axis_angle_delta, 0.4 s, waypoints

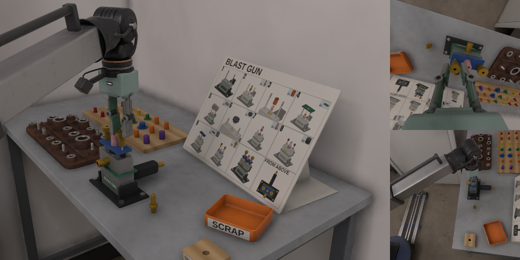R 866 469 173, 0 0 -100, -28 96 0, 24. Camera 447 -315 522, 58 72 -37, 78 -63 1

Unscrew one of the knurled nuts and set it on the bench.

position: 0.0 -0.3 1.8; rotation: -0.02 0.00 -1.00 21.4; gripper: 0.0
